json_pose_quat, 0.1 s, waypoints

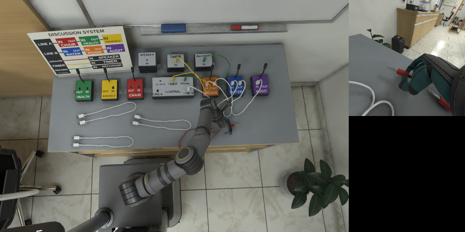R 345 -468 27, 15 -55 -82, -98 -17 -6, 3, tips 15 27 90, 15 48 91, 5 37 53. Base. Camera 117 -148 1280, 23 -3 -97, -4 -100 2
{"arm": {"position": [0.345, -0.468, 0.027], "rotation": [0.168, 0.724, -0.623, 0.245], "gripper": 0.003, "thumb": [0.015, 0.027, 0.090], "index": [0.015, 0.048, 0.091], "middle": [0.005, 0.037, 0.053]}, "base": [0.000, 0.000, 0.000]}

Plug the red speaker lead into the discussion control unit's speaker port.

{"arm": {"position": [0.388, -0.400, 0.093], "rotation": [0.015, 0.606, -0.743, 0.284], "gripper": 0.000, "thumb": [0.017, 0.040, 0.084], "index": [0.018, 0.036, 0.084], "middle": [0.005, 0.038, 0.052]}}
